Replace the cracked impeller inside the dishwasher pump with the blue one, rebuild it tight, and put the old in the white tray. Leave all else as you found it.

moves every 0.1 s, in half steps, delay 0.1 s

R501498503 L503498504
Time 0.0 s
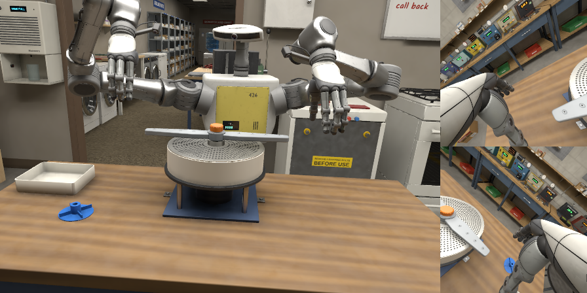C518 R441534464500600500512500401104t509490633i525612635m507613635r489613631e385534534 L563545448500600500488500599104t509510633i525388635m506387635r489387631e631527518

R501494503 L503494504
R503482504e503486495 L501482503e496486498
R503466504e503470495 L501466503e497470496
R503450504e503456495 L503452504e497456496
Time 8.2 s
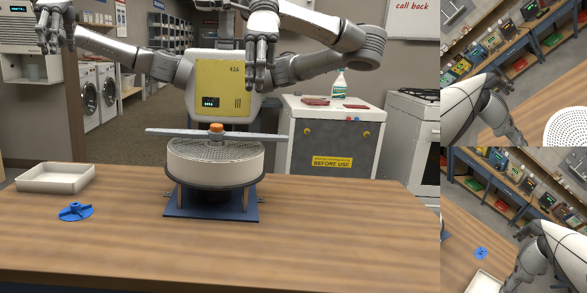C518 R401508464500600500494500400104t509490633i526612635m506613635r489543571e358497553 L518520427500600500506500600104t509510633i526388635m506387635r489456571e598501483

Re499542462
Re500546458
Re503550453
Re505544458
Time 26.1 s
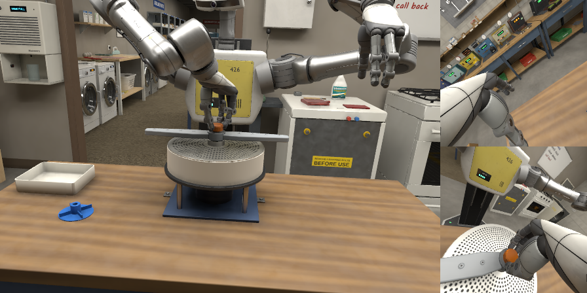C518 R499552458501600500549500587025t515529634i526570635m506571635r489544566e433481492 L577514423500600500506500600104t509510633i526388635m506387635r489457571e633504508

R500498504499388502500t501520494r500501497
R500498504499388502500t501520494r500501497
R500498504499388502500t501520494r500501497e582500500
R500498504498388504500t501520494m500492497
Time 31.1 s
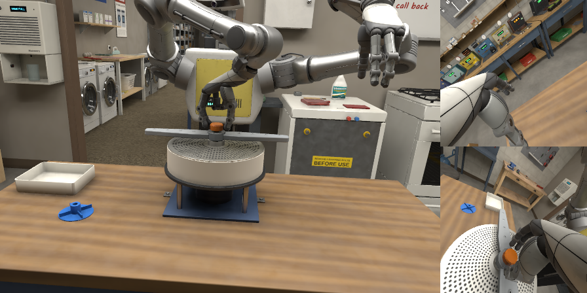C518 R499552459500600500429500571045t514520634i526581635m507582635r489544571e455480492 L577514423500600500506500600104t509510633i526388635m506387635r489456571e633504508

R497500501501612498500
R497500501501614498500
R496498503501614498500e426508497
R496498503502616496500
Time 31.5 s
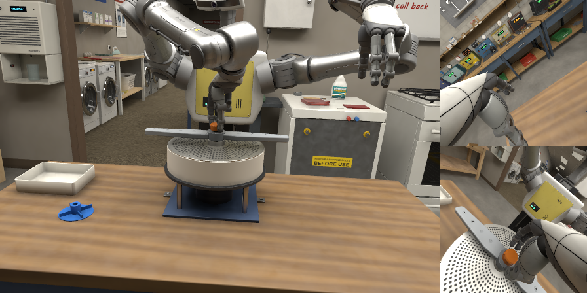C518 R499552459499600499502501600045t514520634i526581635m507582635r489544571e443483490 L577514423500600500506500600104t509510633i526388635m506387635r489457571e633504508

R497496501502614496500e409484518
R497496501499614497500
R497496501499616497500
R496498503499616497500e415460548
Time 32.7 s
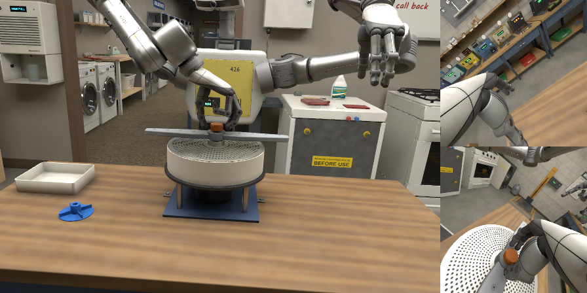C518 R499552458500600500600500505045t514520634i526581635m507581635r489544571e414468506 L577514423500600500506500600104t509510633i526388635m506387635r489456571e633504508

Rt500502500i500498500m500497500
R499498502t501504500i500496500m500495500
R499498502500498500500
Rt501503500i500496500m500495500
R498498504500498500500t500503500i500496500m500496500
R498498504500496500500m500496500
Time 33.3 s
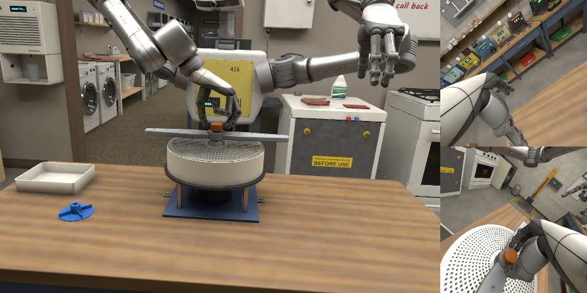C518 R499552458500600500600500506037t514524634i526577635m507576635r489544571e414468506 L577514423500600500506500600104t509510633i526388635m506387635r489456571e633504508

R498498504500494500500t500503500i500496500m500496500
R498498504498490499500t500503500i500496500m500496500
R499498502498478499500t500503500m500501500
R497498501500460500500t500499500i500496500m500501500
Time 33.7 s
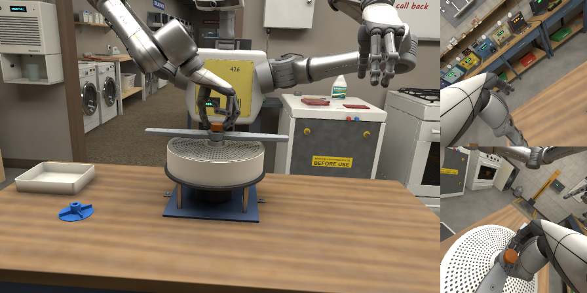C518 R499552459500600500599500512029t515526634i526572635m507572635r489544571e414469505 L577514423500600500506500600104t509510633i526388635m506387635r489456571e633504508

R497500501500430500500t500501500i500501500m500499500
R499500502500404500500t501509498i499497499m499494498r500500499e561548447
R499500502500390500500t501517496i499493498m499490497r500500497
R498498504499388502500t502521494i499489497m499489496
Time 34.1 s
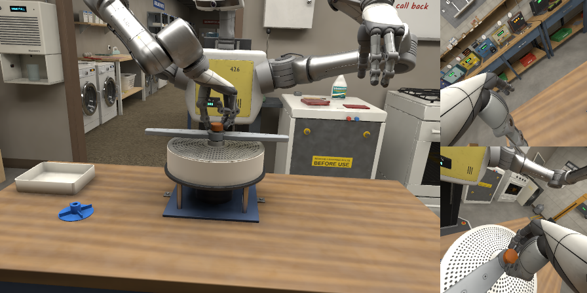C518 R499552458501600499585500553029t515527634i526572635m507572635r489544571e420475499 L577514424500600500506500600104t509510633i526388635m506387635r489456571e633504508

R498498504499386502500t501519495r500500497e601538460
R500498504499388502500t501519495r500500497
R500498504499388502500t501519495r500500497
R498498504499386502500t501519495r500501497
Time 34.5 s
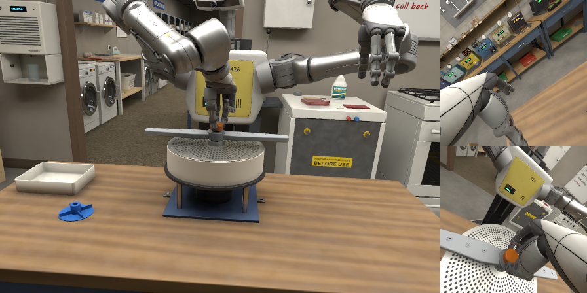C518 R499552458501600500521500598025t515529634i526571635m506570635r489544567e438482491 L578514423500600500506500600104t509510633i526388635m506387635r489456571e633504508

R498498504499386502500t501520495r500501497e584500501
R498498504499388502500t501520495r500501497
R498498504499388502500t501519495r500501497
R498498504497386501500t501520494e537466520
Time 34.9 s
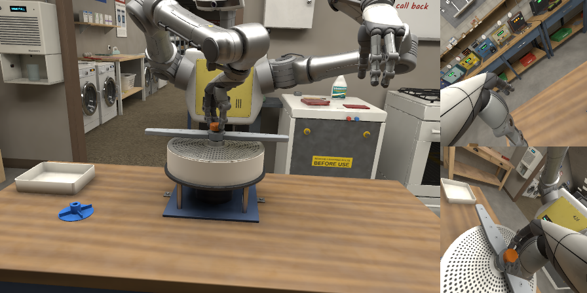C518 R499552458501600501445500583025t515529634i526571635m506570635r489545563e453482491 L578514423500600500506500600104t509510633i526388635m506387635r489456571e633504508

R498498504497386501500t501520494m501491497r500501498
R497498505497386501500t500519494
R498498504497386501500t500520494
R498498504497386501500t500520494e470456525
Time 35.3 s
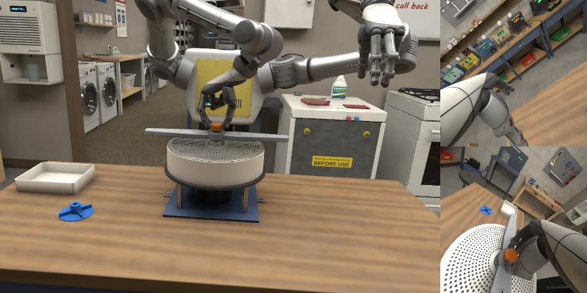C518 R499552458501600501402500519025t515529634i526571635m507570635r489546560e456474495 L577514424500600500506500600104t509510633i526388635m506387635r489456571e633504508

R498498504498386499500t500519494
R498498504500388500500t500520494
R498498504500388500500t500519494e424478519
R498498504498386499500t500519494
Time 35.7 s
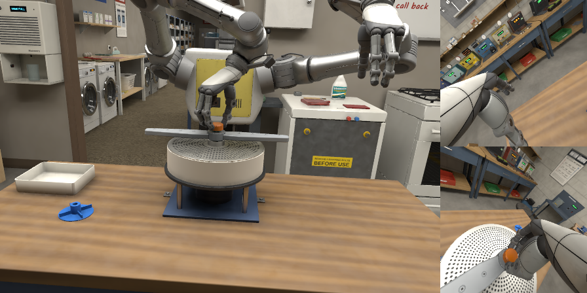C518 R499552458499600501424500435025t515529634i526571635m507570635r489546560e442464501 L577514424500600500506500600104t509510633i526388635m506387635r489456571e633504508

R498498504499386497500t500519494
R498498504499386497500t500519494e384520510
R498498504499386497500t500519494
R500498504499390497500t500519494
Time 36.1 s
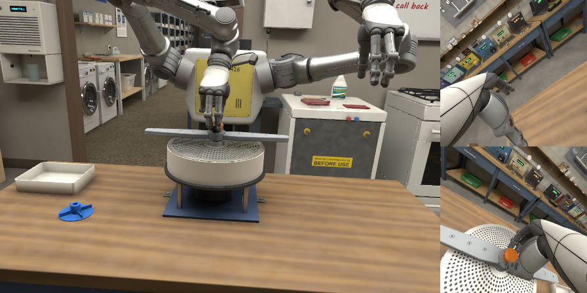C518 R499552458499600500494500400025t515529634i526571635m507570635r489546560e420467504 L577514423500600500506500600104t509510633i526388635m506387635r489456571e633504508

R498498504499406497500t500519494
R498498504500428496500t500519494e430550502
R500498504502454496500t500519494
R500498504501472498500t500519494
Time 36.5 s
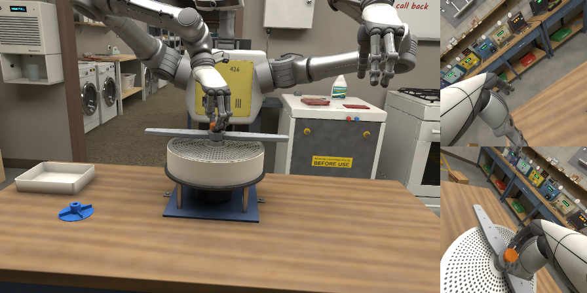C518 R499552458499600499548500412025t515529633i526571635m507570635r489546560e407475505 L577514423500600500506500600104t509510633i526388635m506387635r489456571e633504508

R500498504501486498500t500519494
Rt500519494
Rt500519494
Rt500519494
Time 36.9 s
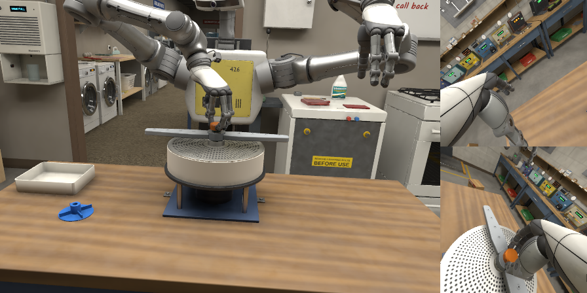C518 R499552458500600500559500419025t515529633i526571635m507570635r489546560e404478505 L577514423500600500506500600104t509510633i526388635m506387635r489456571e633504508

Rt500514496i498493498m500493497
Rt500505499i499497499m500497499
R498498504500502500500t500499500i500501500m500501500
R498498504500504500500
R500498504500508500500i500501500m500501500
R498498504500518500500t500499500i500501500m500501500
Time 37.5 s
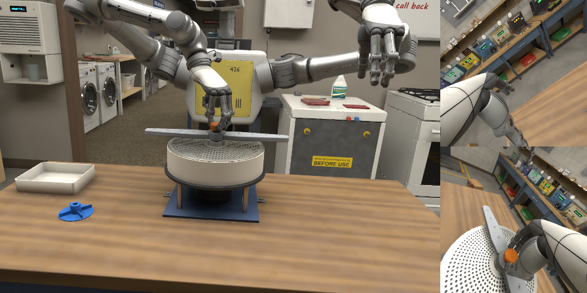C518 R499552458500600500556500417029t515527634i526573635m507573635r489546560e405477505 L577514424500600500506500600104t509510633i526388635m506387635r489457571e633504508

R498498504500532500500t500497500i500503500m500503500
R498498504500564500500t499493500i500507500m500508500r500499503
R500498504501594503500t499493500i500509500m500510499r500499506
R501498503499610502500i499506500m500506500r500499507e618446491
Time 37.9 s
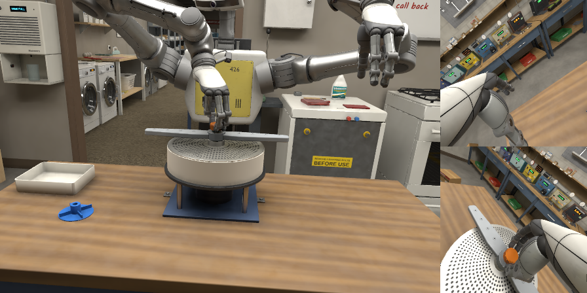C518 R499552459500600501518501402042t514522634i526579635m507580635r489545563e415469505 L577514424500600500506500600104t509510633i526388635m506387635r489457571e633504508

R502498501499614502500r500499506
R499498502499614502500r500499505
R496500503501614503500r500499504e617496483
R496498503501614503500
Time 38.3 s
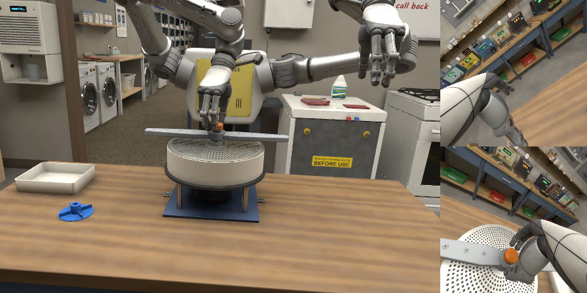C518 R499551458501600500450501413046t514520634i525582635m507582635r489544569e433464503 L578514423500600500506500600104t509510633i526388635m506387635r489456571e633504508

R499498502501614503500
R501500503501614503500
R498500504501616503500
R498500504502614501500e548548474
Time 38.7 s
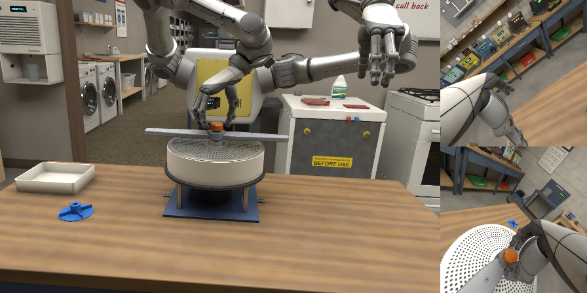C518 R499551458500600500401500487046t514519634i525582635m507582635r489544571e453470498 L578514423500600500506500600104t509510633i526388635m506387635r489457571e633504508

R497500501502614501500
R499498502500614500500
R497498501500612500500
R496500503501612498500
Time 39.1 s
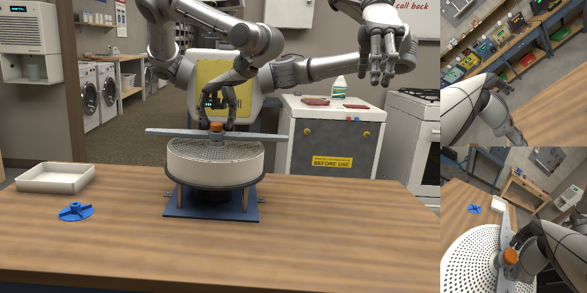C518 R499551458499600500422500563046t514519634i525582635m507582635r489544571e456479493 L577514423500600500506500600104t509510633i526388635m506387635r489456571e633504508

R496500503501614498500e462536477
R496500503501614498500
R497498501501614498500
R497498501502614496500e421502502
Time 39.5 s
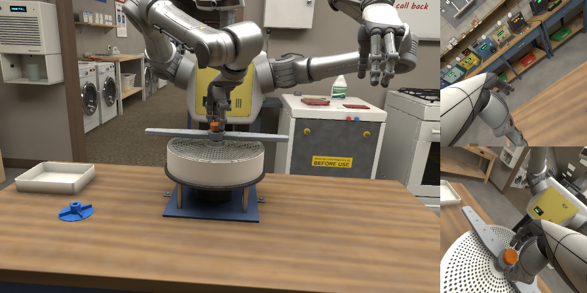C518 R499552459499600499492500600046t513519634i525582635m507582635r489544571e445483490 L577514423500600500506500600104t509510633i526388635m506387635r489456571e633504508

R497498501502614496500
R496498503499616497500
R496498503499616497500
R496496503499614497500e412462544
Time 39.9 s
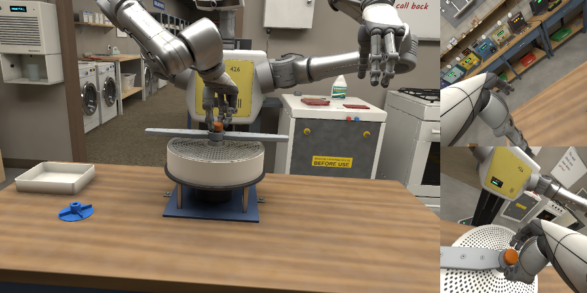C518 R499552459499600500567501574046t514519634i525582635m507582635r489544571e427478495 L577514423500600500506500600104t509510633i526388635m506387635r489456571e633504508

R497496501499610497500
R497496501499592497500
R499496502497570496500
R497498501497546496500
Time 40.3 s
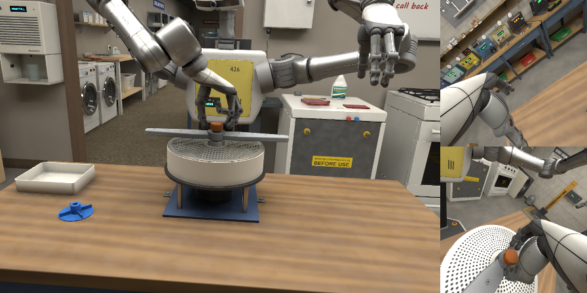C518 R499551459499600501598501518046t514519634i525582635m507582635r489544571e416470504 L577514424500600500506500600104t509510633i526388635m506387635r489456571e633504508

R497498501499528497500
R496498503498514499500
hold
hold
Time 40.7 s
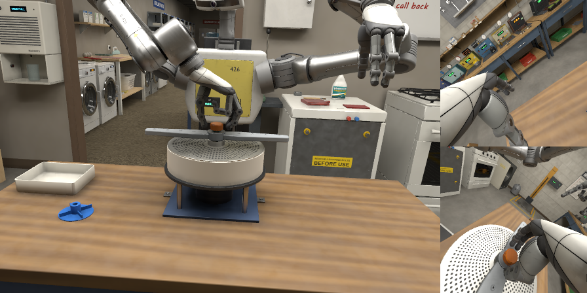C518 R499551458500600500600500505046t514519634i525582635m507582635r489544571e414468506 L577514423500600500506500600104t509510633i526388635m506387635r489456571e633504508

hold
R499500502t500501500i500499500m500498500
R499500502500498500500t501504501i500496500m500495500
Rm500495500
R499498502500498500500t501504500i500496500m500495500
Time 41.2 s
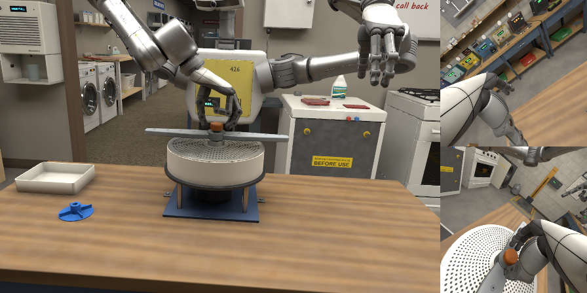C518 R499552458500600500600500505042t514521634i525580635m507579635r489544571e414467506 L577514423500600500506500600104t509510633i526388635m506387635r489456571e633504508

R498498504500498500500t501505500i500496500m500495500
R498498504500496500500t501505500i500496500m500495500
R496498503500494500500i500496500m500495500
R497498501500490500500t500499500i500496500m500495500
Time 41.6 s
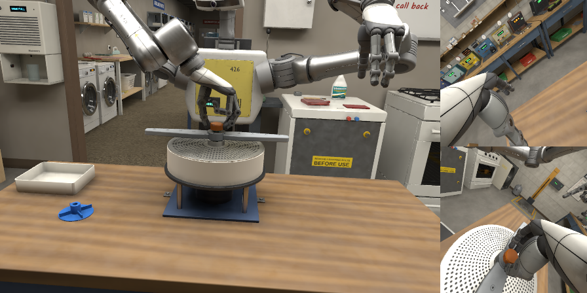C518 R499552459500600500600500508031t515526634i525575635m507573635r489544571e414468506 L577514424500600500506500600104t509510633i526388635m506387635r489456571e633504508

R499498502501478498500t500499500i500496500m500499500
R499498502500460500500i500496500
R496500503498430499500i500496500e535538459
R498500504498406499500t500505499i500499500m500497499
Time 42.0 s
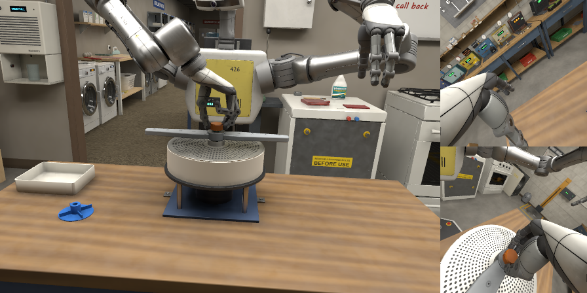C518 R499551458500600499593500537030t514525634i526571636m507572636r489544571e417472501 L577514424500600500506500600104t509510633i526388635m506387635r489457571e633504508

R498500504500394500500t501513497i499495498m500492497r500500498
R497498501502390501500t502520495i499491497m499489496r500500497
R499498502502388501500t502521494i499490497m499489496r500500497e602542458
R498498504499388502500t501520494i499489497r500500497
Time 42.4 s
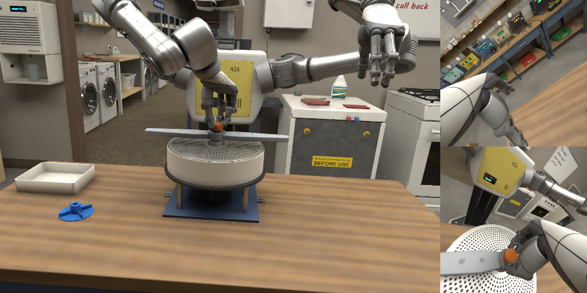C518 R499552458501600500541499591025t515529634i526571635m506570635r489544568e433481492 L577514423500600500506500600104t509510633i526388635m506387635r489456571e633504508

R498498504497388501500t501520495m500489496r500500497
R498498504499390502500t501519495r500500497
R498498504499390502500t501520494r500501497e585500499
R498498504498388504500t501520494r500501497
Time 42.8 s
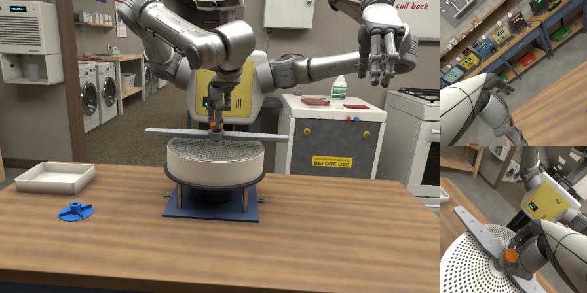C518 R499552458502600501474500597025t515529634i526570635m507570635r489544565e446484490 L577514424500600500506500600104t509510633i526388635m506387635r489456571e633504508

R498498504496388503500t501520494r500501497
R498498504497390501500t501520494r500501497
R498498504497390501500t501520494e522460524
R498498504497388501500t501520494r500501498
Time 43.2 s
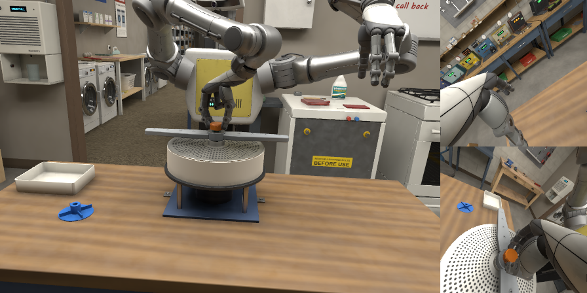C518 R499551458501600501409500541025t515529634i526570635m507570635r489546561e456477494 L577514423500600500506500600104t509510633i526388635m506387635r489456571e633504508

R498498504497388501500t501520494
R499498502498388499500t501520494e473458524
R498500504498388499500t501520494
R500498504498388499500t501520494
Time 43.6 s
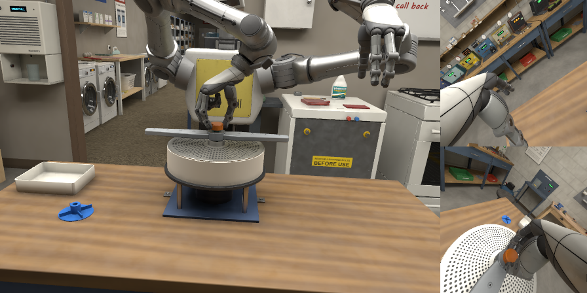C518 R499551458500600501404500474025t515529634i526570635m507570635r489546560e453470498 L577514424500600500506500600104t509510633i526388635m506387635r489456571e633504508

R500498504500388500500t501520494
R498500504500388500500t501520494e414486516
R498498504499390497500t501520494
R500498504499390497500t501520494
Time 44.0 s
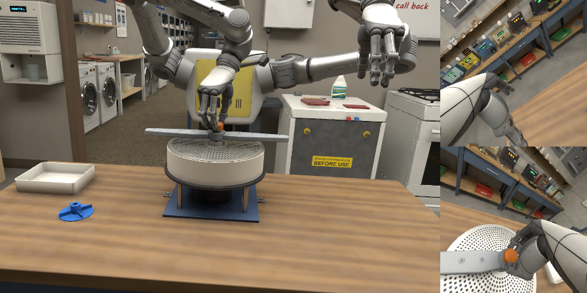C518 R499551458499600500460500409025t515529634i526570635m507570635r489546560e434464503 L577514424500600500506500600104t509510633i526388635m506387635r489456571e633504508

R498500504500388496500t500520494e382532509
R498498504500392496500t500520494
R497498505499410497500t500520494
R498498504499430497500t500520494i498490497
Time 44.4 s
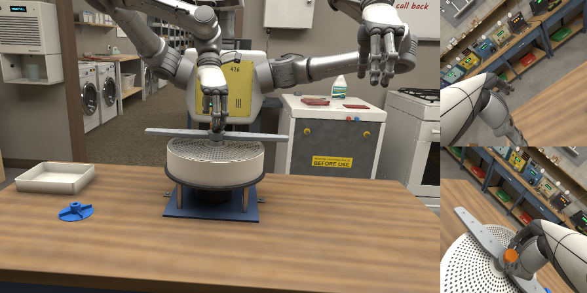C518 R499551458498600500531500405025t515529634i526570635m507570635r489546560e412471505 L577514423500600500506500600104t509510633i526388635m506387635r489457571e633504508

R500498504499454497500t500520494
R498498504502472496500t500520494
R498496504502486496500t500517496i498492498m500491497
R498494504t499513496i498493498m500492497
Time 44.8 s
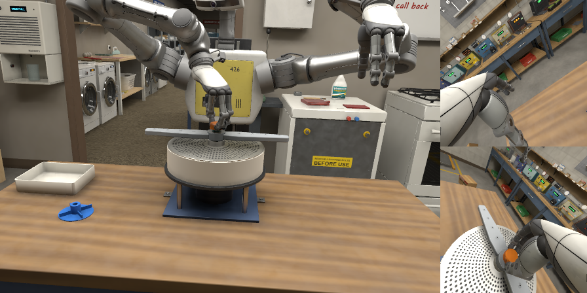C518 R499551458499600500553500415025t515529634i526570635m507570635r489546560e405477505 L577514423500600500506500600104t509510633i526388635m506387635r489456571e633504508

R498486504t499514496
R498480504t499514496i499493498
R498476504t499514496
R498476504t499514496m500493497
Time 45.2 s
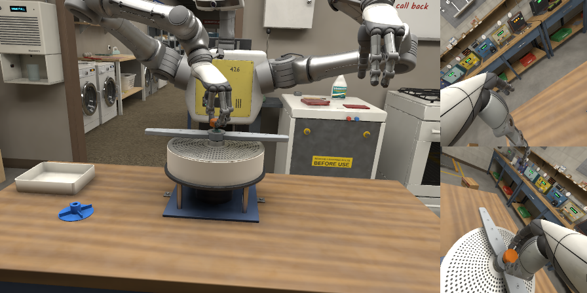C518 R499548458500600500553500415026t515528634i526570635m507570635r489546560e404476505 L577514424500600500506500600104t509510633i526388635m506387635r489456571e633504508

R499482502t499514496
R499488502t499514497
Rt499514497
R498496504t499514497
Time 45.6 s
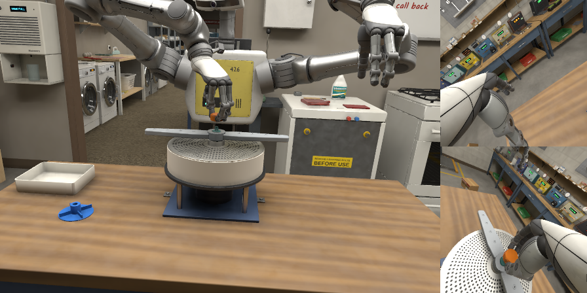C518 R499545458500600500553500415026t515528634i526570635m507570635r489546560e404475506 L577514423500600500506500600104t509510633i526388635m506387635r489456571e633504508

Rt499515497m500493498
Rt499515497
R495498502t499517495i499492498m500492497
R487492500500504500500t499519495m500490497
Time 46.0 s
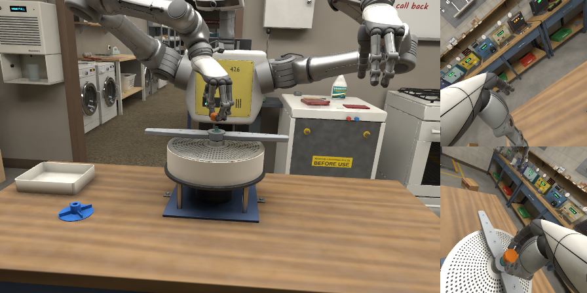C518 R499545458500600500553500415026t515528634i526570635m507570635r489546560e404475506 L577514424500600500506500600104t509510633i526388635m506387635r489456571e633504508

R471486499500508500500t499519494m500490496e487492514
R446488496500514500500t499519494i498491497e470492525
R420492495500518500500t499519495m499490496
R398496491500524500500t499519495
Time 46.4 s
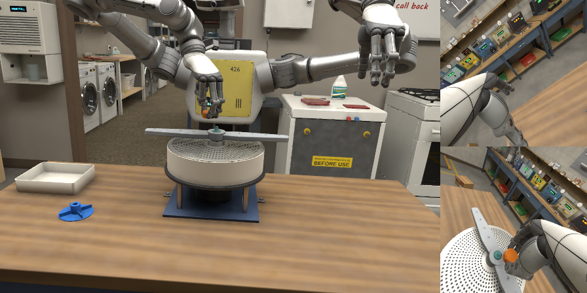C518 R489543457500600500545500411025t515528634i526570635m507570635r489546560e398474511 L578514424500600500506500600104t509510633i526388635m506387635r489456571e633504508

R386498487500528500500t499519495
R384500488499530502500t499519495e441508549
R384500488499530502500t499522493i498490497m500489495e444508551
R386508487501530503500t500525492i498488497m500488495e449514546
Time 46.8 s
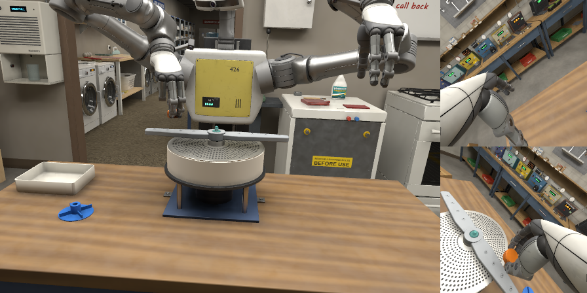C518 R469544455500600500529500404025t515528634i526570635m507570635r489546560e388475519 L577514423500600500506500600104t509510633i526388635m506387635r489456571e633504508

R388520488502528501500t500527491i498487496m500486494e454520540
R394540489500526500500t500524492i499488497m499488495
R401556490499524502500t499522493i499490497m499489496
R413572491499522502500t499520494i498491497m499490496
